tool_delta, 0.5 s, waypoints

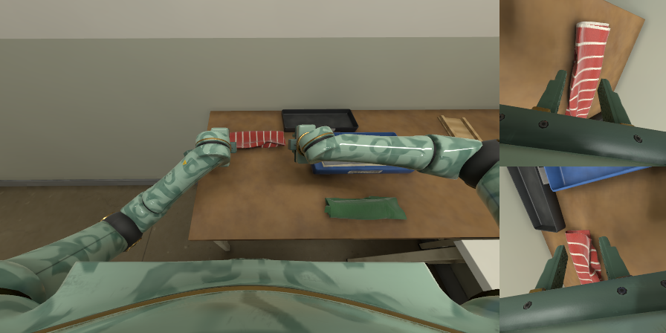R 164 460 384, 1 75 66, 2 66 -75, 44. L -86 461 373, -1 75 66, 0 -66 75, 44. Base. Head 0 58. Camera 546, 0 85 53, 100 0 0

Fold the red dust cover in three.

R459504540500500499500 L546490535500500500500 E500500
